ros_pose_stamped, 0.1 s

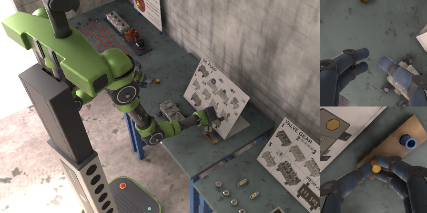R 548 -309 882, 0 0 -100, -79 -61 0, 2, tips 0 -10 145, 12 11 146, -12 8 146. L 524 144 988, 46 -8 -88, 41 -87 29, 14, tips 0 16 145, 12 -15 147, -12 -15 147. Base. Camera -474 -1051 2517, 45 49 -75, 68 -73 -8
right_pose: {position: {x: 0.5475, y: -0.3090, z: 0.8825}, orientation: {x: 0.898, y: -0.440, z: -0.002, w: 0.000}}
right_gripper: {position: 0.0023}
right_thumb: {thumb_x: 0.0000, thumb_y: -0.0097, thumb_z: 0.1448}
right_index: {index_x: 0.0115, index_y: 0.0109, index_z: 0.1465}
right_middle: {middle_x: -0.0115, middle_y: 0.0083, middle_z: 0.1464}
left_pose: {position: {x: 0.5238, y: 0.1437, z: 0.9880}, orientation: {x: 0.940, y: 0.239, z: 0.222, w: 0.098}}
left_gripper: {position: 0.0138}
left_thumb: {thumb_x: 0.0000, thumb_y: 0.0160, thumb_z: 0.1452}
left_index: {index_x: 0.0115, index_y: -0.0149, index_z: 0.1467}
left_middle: {middle_x: -0.0115, middle_y: -0.0149, middle_z: 0.1466}
base: {forward: 0.0000, left: 0.0000, turn_left: 0.000}

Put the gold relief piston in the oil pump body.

right_pose: {position: {x: 0.5475, y: -0.3092, z: 0.8871}, orientation: {x: 0.898, y: -0.440, z: -0.001, w: 0.000}}
right_gripper: {position: 0.0000}
right_thumb: {thumb_x: 0.0000, thumb_y: -0.0028, thumb_z: 0.1420}
right_index: {index_x: 0.0115, index_y: 0.0030, index_z: 0.1435}
right_middle: {middle_x: -0.0115, middle_y: 0.0035, middle_z: 0.1444}
left_pose: {position: {x: 0.5237, y: 0.1437, z: 0.9881}, orientation: {x: 0.940, y: 0.239, z: 0.222, w: 0.099}}
left_gripper: {position: 0.0140}
left_thumb: {thumb_x: 0.0000, thumb_y: 0.0167, thumb_z: 0.1455}
left_index: {index_x: 0.0115, index_y: -0.0157, index_z: 0.1465}
left_middle: {middle_x: -0.0115, middle_y: -0.0157, middle_z: 0.1466}
base: {forward: 0.0001, left: 0.0001, turn_left: 0.000}
